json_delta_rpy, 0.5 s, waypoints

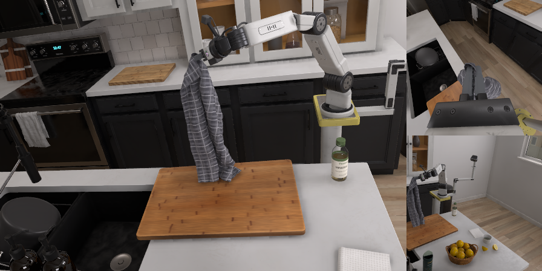R 391 -503 488, -46 -81 -36, -87 49 0, 2. Camera 1486 -233 819, -84 -23 -49, -17 97 -16

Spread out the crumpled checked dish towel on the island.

{"arm": {"position": {"x": -11.5, "y": -30.9, "z": 93.5}, "rotation": {"roll": -15.6, "pitch": 8.5, "yaw": -5.6}, "grip": 0.00}}
